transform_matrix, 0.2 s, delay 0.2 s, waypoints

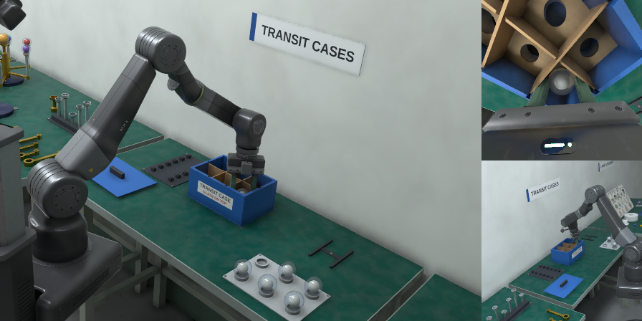R 510 -330 885, -10 -5 -99, 45 -89 0, 49. Base. Camera -908 -827 1729, 84 31 -44, 39 -91 11
matrix: 0.889 0.447 -0.099 0.510 0.445 -0.894 -0.047 -0.330 -0.109 -0.002 -0.994 0.885; gripper: 0.049
base: 0.000 0.000 0.000

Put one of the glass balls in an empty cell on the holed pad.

matrix: 0.886 0.453 -0.102 0.510 0.450 -0.891 -0.049 -0.330 -0.113 -0.002 -0.994 0.885; gripper: 0.052
